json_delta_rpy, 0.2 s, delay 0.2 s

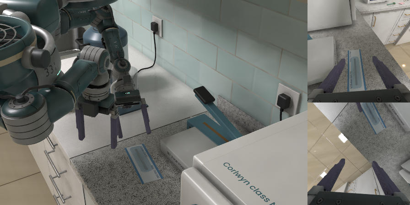R 277 -64 221, -7 2 -100, 100 -6 -7, 80. L 306 144 106, 40 -69 -60, -84 -53 6, 80. Camera 634 -807 813, -23 83 -51, 97 26 -2

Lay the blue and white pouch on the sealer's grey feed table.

{"left": {"position": {"x": 0.7, "y": 3.2, "z": -2.3}, "rotation": {"roll": 0.5, "pitch": -0.1, "yaw": 0.7}}}
